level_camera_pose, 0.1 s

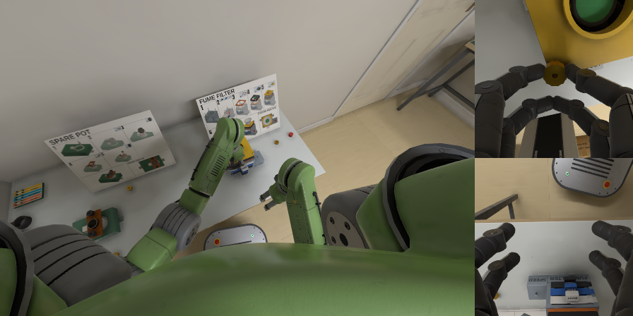R 154 685 166, 0 100 0, -91 0 -41, 79, tips 18 -48 147, 18 47 146, -18 48 147, -18 -48 147. L -24 705 320, 0 100 0, 99 0 11, 17, tips 20 17 146, 18 -16 146, -18 -5 141, -18 4 141. Base. Camera 863, 0 90 45, 100 0 0
R538671291500600500409500459079t500500500i500500500m500500500r500500500 L494676330500600500599500511017t500500500i500500500m500500500r500500500 B500500500

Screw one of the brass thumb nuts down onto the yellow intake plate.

R538671291500600500409500459080 L494676329500600500599500511017t501501500i500499500m500499500r500501500
